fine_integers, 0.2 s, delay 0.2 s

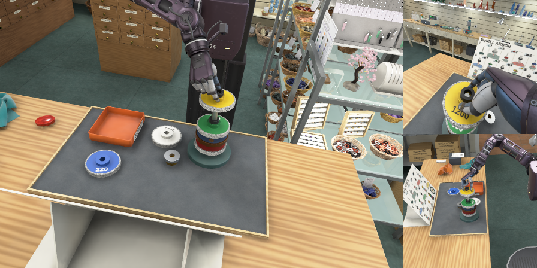R 534 29 235, -1 51 -86, 100 1 0, 20, tips 13 16 104, 13 61 105, 5 37 55, -8 33 50, -18 34 45. Base. Camera 1192 35 661, -75 -4 -66, -14 99 10
53423,2870,23531,-19095,-19192,-5247,2024,1301,1623,10443,1274,6136,10507,543,3677,5450,-816,3336,4960,-1788,3352,4457,0,0,0

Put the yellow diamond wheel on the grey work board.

56707,1927,29167,-19551,-18802,-5370,509,1493,3622,9945,1546,4254,10011,543,3777,5250,-819,3440,4816,-1783,3431,4351,-4,8,0
